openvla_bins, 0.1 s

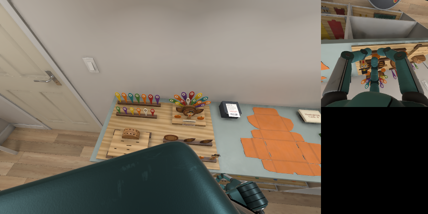R 276 367 612, -25 26 93, -83 -55 -6, 17, tips 0 -17 153, 14 8 152, -14 8 152. Base. Head 73 54. Camera 849, 0 -59 -80

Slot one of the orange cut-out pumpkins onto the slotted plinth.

125 120 130 127 124 123 29 128 128 128 128 128 128 128 128 128 128 128 128 128 128
